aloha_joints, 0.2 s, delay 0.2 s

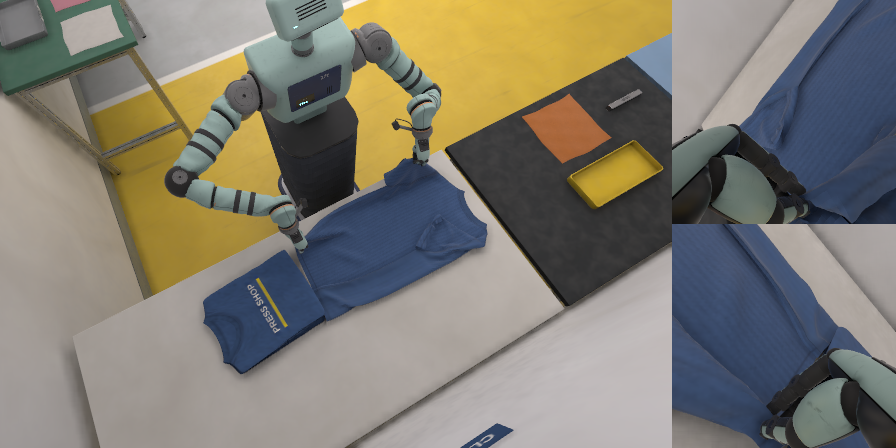R joints 65 76 -76 117 74 -70 88, 458 -264 884, -20 0 -98, 98 0 -20, 1, tips 12 29 105, 18 42 105, 2 43 106. L joints 30 40 -11 133 95 -140 89, 414 219 969, -12 2 -99, -98 16 13, 0, tips 13 -27 104, 18 -36 103, 4 -36 104. Torso joints 262. Base. Camera 867 -313 2051, -33 15 -93, 47 88 -3
[0.519, 0.696, -0.186, 2.315, 1.650, -2.442, 1.555, 0.00, 0.013, -0.027, 0.104, 0.018, -0.036, 0.103, 0.004, -0.036, 0.104, 1.131, 1.320, -1.320, 2.050, 1.289, -1.229, 1.528, 0.01, 0.012, 0.029, 0.105, 0.018, 0.042, 0.105, 0.002, 0.043, 0.106, 0.262, 0.000, 0.000, 0.000]

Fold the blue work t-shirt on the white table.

[0.668, 0.623, -0.169, 2.115, 1.591, -2.451, 1.481, 0.00, 0.016, -0.056, 0.091, 0.014, -0.019, 0.094, 0.005, -0.028, 0.099, 1.202, 1.285, -1.353, 1.955, 1.410, -1.233, 1.444, 0.00, 0.017, 0.062, 0.088, 0.015, 0.022, 0.095, 0.004, 0.031, 0.099, 0.261, 0.000, 0.000, 0.000]
